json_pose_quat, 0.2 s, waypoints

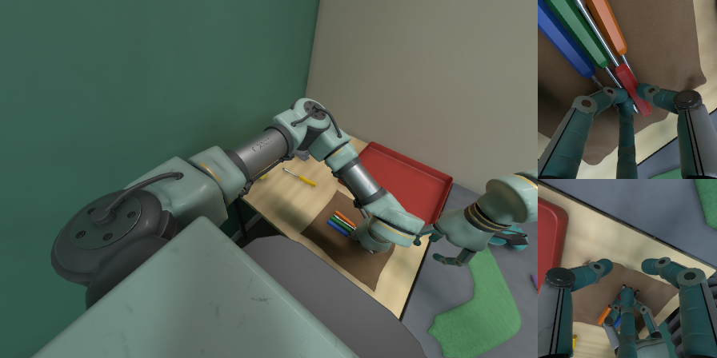R 492 -177 105, 0 0 -100, -99 16 0, 40, tips 0 -28 147, 24 14 147, -24 14 146. L 449 -50 28, 32 -2 -95, 95 -5 32, 8, tips 0 20 146, 6 -5 147, -6 -5 147. Base. Camera 86 47 593, 49 41 -77, 64 -77 0
{"right": {"position": [0.492, -0.177, 0.105], "rotation": [0.000, -0.649, 0.761, -0.001], "gripper": 0.040, "thumb": [0.000, -0.028, 0.147], "index": [0.024, 0.014, 0.147], "middle": [-0.024, 0.014, 0.146]}, "left": {"position": [0.449, -0.050, 0.028], "rotation": [0.120, 0.717, 0.678, 0.108], "gripper": 0.008, "thumb": [0.000, 0.020, 0.146], "index": [0.006, -0.005, 0.147], "middle": [-0.006, -0.005, 0.147]}, "base": [0.000, 0.000, 0.000]}

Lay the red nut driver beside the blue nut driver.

{"right": {"rotation": [0.000, -0.649, 0.761, -0.002], "middle": [-0.024, 0.014, 0.147]}, "left": {"position": [0.448, -0.050, 0.028], "gripper": 0.010, "thumb": [0.000, 0.019, 0.146], "index": [0.012, -0.007, 0.146], "middle": [-0.013, -0.007, 0.146]}}
